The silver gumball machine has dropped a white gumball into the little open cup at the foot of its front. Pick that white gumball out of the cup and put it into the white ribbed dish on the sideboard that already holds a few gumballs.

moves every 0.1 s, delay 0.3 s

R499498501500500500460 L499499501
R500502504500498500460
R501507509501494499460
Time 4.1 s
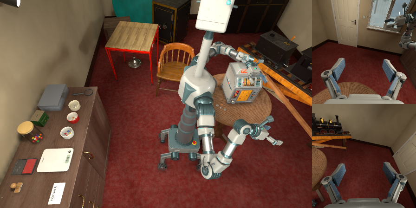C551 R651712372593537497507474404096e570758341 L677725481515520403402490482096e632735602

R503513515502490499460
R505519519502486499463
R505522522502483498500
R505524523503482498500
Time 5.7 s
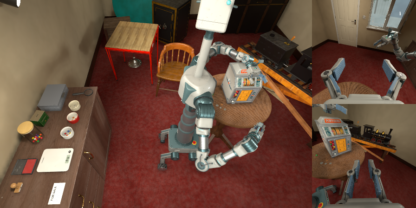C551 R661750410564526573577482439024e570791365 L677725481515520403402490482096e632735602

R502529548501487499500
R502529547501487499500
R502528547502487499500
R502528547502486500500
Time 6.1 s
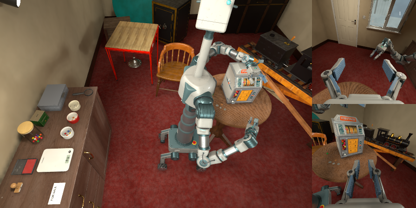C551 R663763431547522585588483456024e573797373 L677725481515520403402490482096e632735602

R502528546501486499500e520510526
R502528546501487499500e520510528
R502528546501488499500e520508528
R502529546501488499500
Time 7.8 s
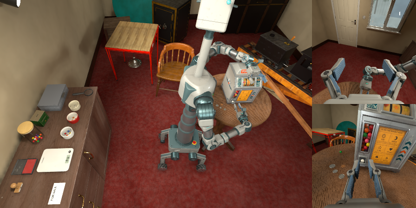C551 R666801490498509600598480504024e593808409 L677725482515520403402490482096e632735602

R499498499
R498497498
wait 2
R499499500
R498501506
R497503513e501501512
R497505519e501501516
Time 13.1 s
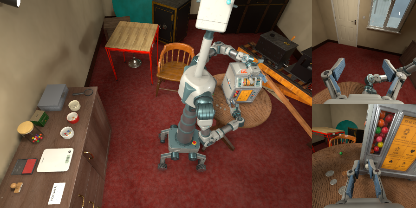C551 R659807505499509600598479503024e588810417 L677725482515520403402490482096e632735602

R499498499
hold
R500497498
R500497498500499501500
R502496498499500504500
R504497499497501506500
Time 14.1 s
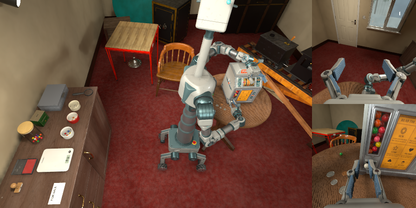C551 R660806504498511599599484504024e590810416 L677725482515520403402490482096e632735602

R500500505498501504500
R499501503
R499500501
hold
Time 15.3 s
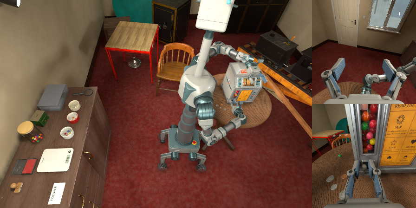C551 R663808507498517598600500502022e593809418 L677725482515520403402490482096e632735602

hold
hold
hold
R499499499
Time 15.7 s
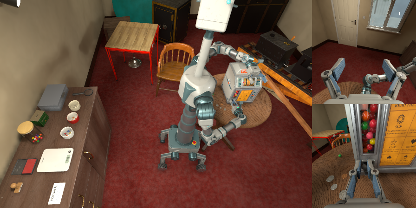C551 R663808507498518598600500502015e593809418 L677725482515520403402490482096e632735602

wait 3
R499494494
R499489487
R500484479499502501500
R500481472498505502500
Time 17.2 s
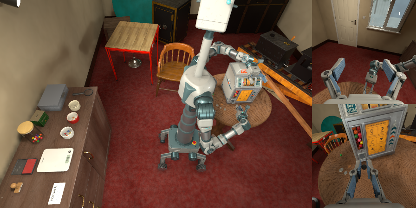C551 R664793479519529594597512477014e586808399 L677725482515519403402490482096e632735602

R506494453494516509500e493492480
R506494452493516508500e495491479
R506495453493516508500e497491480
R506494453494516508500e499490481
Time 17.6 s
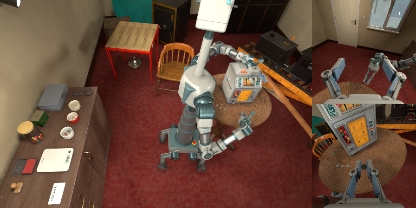C551 R666790458535540584587520454014e581805389 L677725482515520403402490482096e632735602

R506494454494516509500e501490482
R506494455493516509500e504489483
R505493457493516508500e506489484
R505492459493516508500e508488484
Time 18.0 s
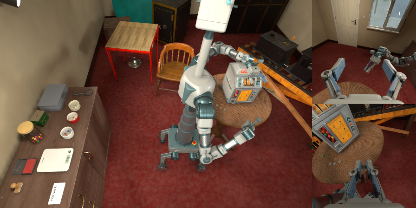C551 R669788438549553570570525433014e578801380 L677725482515520403402490482096e632735602

R505492461493515509500e511487484
R504492462493515509500e512486485
R504491462493516508500e512486485
R503491462493516508500e513485485
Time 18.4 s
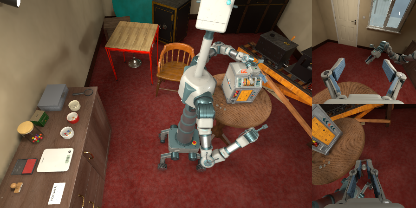C551 R671786421555564554551525418014e579796372 L677725481515520403402490482096e632735602

R503491463493516509500e514484486
R503491463493516509500e514481485
R503491463493515508500e511473477
R503491463493515508500e507464470
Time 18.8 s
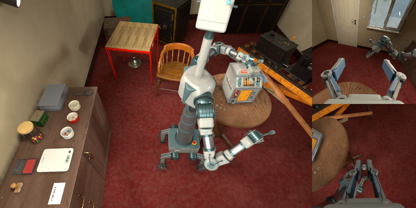C551 R673782402556577531524521405014e584790365 L677725481515520403402490482096e632735602

R503490465493515508500e505459470
R502490467494514507500e504461475
R501491472495512506500e506471484
R501492476496511505500e507478490
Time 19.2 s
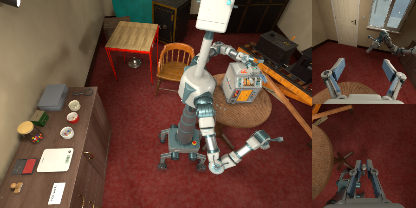C551 R675779386550586510498513401014e587779355 L677725481515520403402490482096e632735602

R501493480496509504500e506478491
R500494484497507504500e504479491
R499496492498504502500e503488495
R499497498
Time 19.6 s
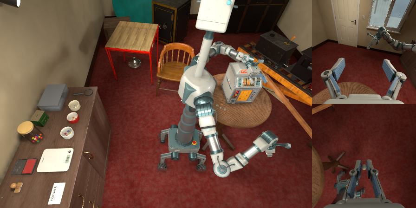C551 R676776372542591494478504402014e589765347 L677725481515520403402490482096e632735602

R499498501
hold
hold
hold
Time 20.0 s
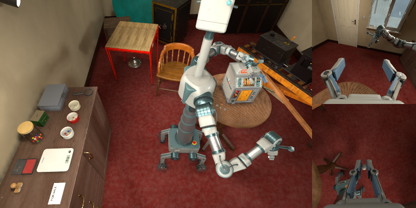C551 R677775368538592489472500404014e590759344 L677725481515520403402490482096e632735602

R499498502
R499498503
R499498503
hold
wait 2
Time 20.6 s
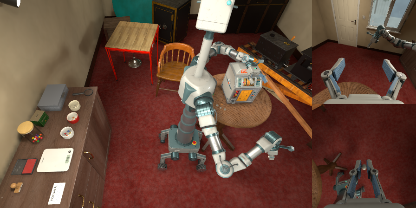C551 R677775368538592489472500404014e590759345 L677725481515520403402490482096e632735602

B496497497
B488492490
B478486481
B469480473
B460475467
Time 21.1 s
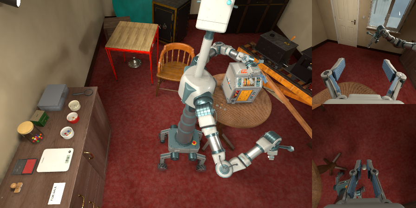C551 R675775367538592488471500404014e589759344 L677725480515519403402490483096e632735601

B453471462
B448469457
B446468455
B446468455
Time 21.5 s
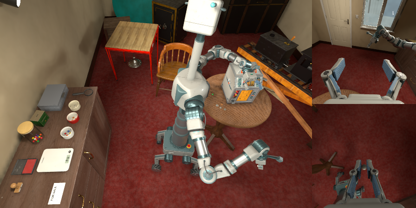C551 R649775350537592485463500407014e565759335 L660725462506519402401490492096e628735588

B446468455
B450471458
B455473462
B462477468
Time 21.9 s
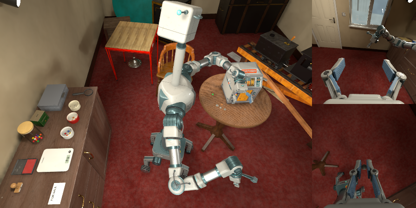C551 R605775326535592481450500413014e521759324 L632725436493520402401490505096e617735566

B471482475
B481488483
B491494492
B497499496
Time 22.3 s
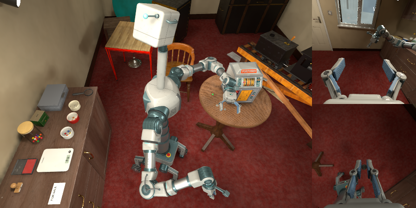C551 R568775313533592477441501419014e483759320 L606725419482520404402491516096e606735550

B498500492
B496500485
B493500478
B490500471
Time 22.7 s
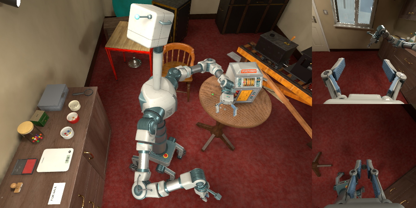C551 R561775311532592476439500421014e473759320 L602725416480520404402490519096e602735545

B488500464
B486501457
B483502451
B481502445
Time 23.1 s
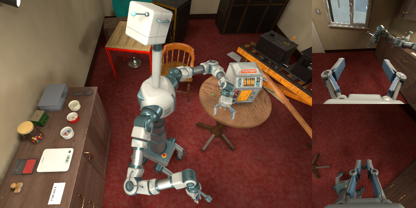C551 R546775308530592473433500426014e460759323 L595725410472520406404490526096e606735539

B480502440
B479502435
B477502430
B476502427
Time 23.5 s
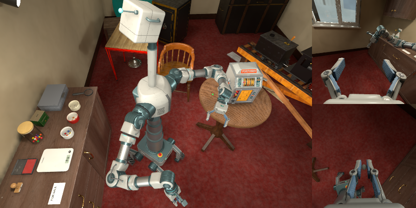C551 R516775306525592469422500437014e435759333 L580725398458520412409490541096e611735525

B475502424
B474502421
B473503418
B473503417
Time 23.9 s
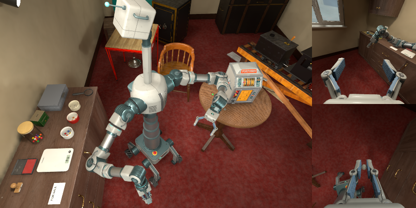C551 R474775310518592465411500455014e402759354 L557725387440520423420490560096e615735505

B472503417
B472503418
B473503418
R501498502 B474502419
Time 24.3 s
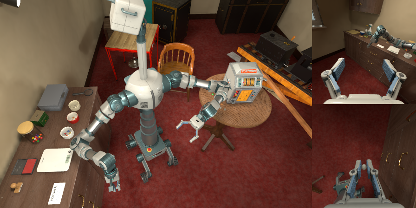C551 R429775327509592461402500479014e370759387 L528725380422520440438490578096e613735481

B474502422
B475502425
B476502427
B478502432
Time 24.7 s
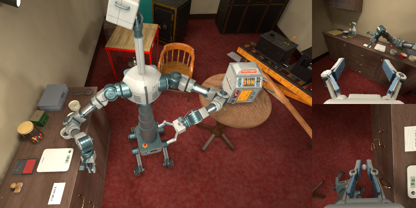C551 R389775354499592460400500504014e347759427 L499725381410520461459490591096e606735457

B479502435
B480502441
B482501446
B484501452
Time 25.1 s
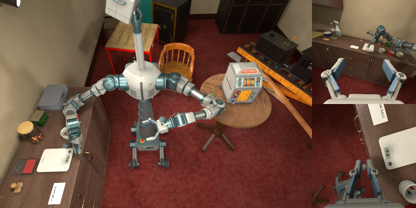C551 R361775385490592461403500525014e336759467 L474725388404520482480490597096e595735439

B486501458
B488501464
B491501472
B493500479
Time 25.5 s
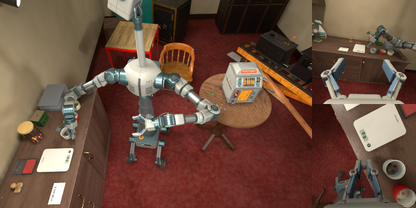C551 R345775412484592463409500540014e333759497 L457725396402520497495490599096e584735427

B495500486
B498500494
hold
hold
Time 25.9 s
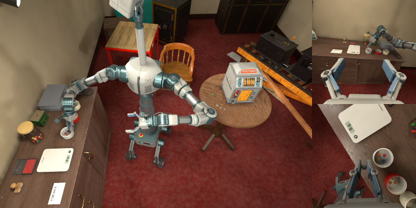C551 R339775426481592465412500548014e334759514 L449725402402520505503490599096e577735421

hold
hold
hold
hold
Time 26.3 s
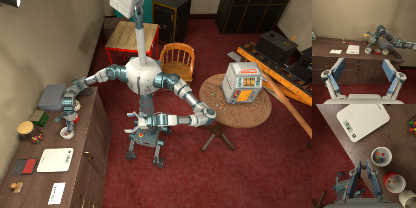C551 R338775427481592465412500548014e334759517 L448725402402520506504490599096e576735420

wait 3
R500499501
R494502503500502500500
R486507506499503500500
R479511509499505501500
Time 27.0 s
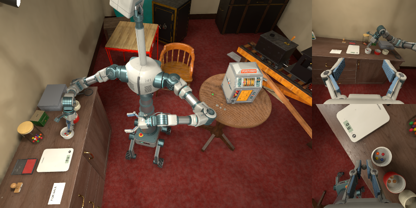C551 R338775427481592465412500548014e334759516 L448725402402520506504490599096e576735420

R474514511499506501500
R471515511499506501500
R472517510499506501500
R478521507499505501500
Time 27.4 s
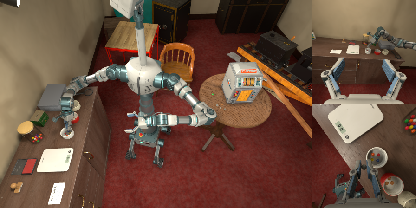C551 R331779429479591466415500553014e333758521 L448725402402520506504490599096e576735420

R486526504500503501500
R494526502500502501500
R499524500
R501520500e506513499
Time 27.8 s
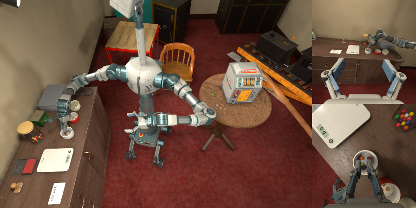C551 R320789433476591466420501559014e334757528 L448725402402520506504490599096e576735420

R502515501e505512499
R501510501
R501507501
R501502501
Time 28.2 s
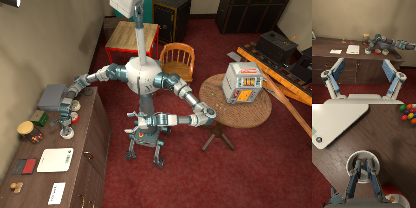C551 R318799432475591467420500560014e336762529 L448725402402520506504490599096e576735420

hold
hold
hold
hold
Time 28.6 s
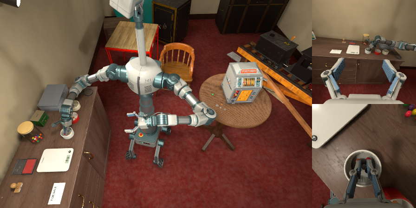C551 R318803432475591467420500560014e337764530 L448725402402520506504490599096e576735420

hold
hold
hold
R501498501500500500507
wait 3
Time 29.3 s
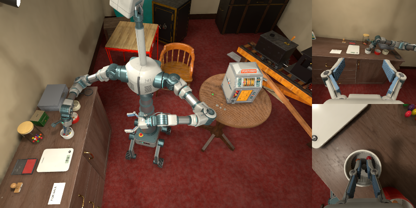C551 R319803432475591466420500560015e337764530 L448725402402520506504490599096e576735420

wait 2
R501493501
R501485501
R501474502500500500539
R503464503
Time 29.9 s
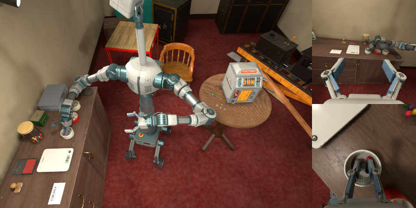C551 R318803432475591467420500560021e337764530 L448725402402520506504490599096e576735420

R505457505
R508455509
R509456511
R508460511
